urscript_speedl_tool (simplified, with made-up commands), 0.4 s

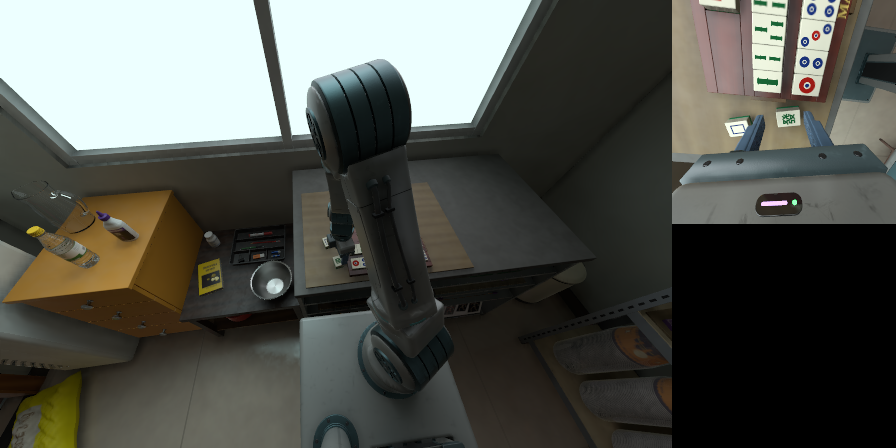R 18 672 389, 0 100 0, 31 0 -95, 56. Base. Camera 736, 0 79 61, 100 0 0

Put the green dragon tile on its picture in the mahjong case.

speedl(in_tool([-0.025, 0.011, 0.012, 0.00, 0.00, -0.04]), a=5)
rq_move(125)
set_base([0.000, 0.000, 0.000])
